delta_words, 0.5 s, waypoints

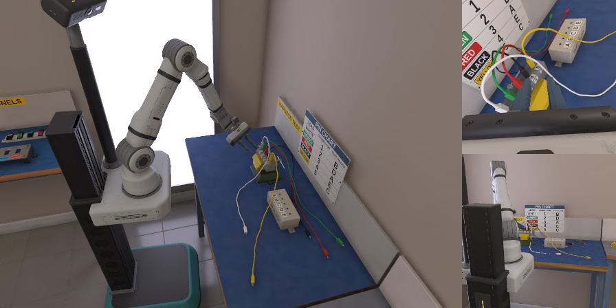R 118 884 1083, 70 51 -49, -67 25 -70, 24. Base. Camera 1047, 1 64 76, 100 -2 0

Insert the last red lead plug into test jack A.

R right 13 down 5 near 59 tipaway 22 cw 18 tipright 9 B500500500
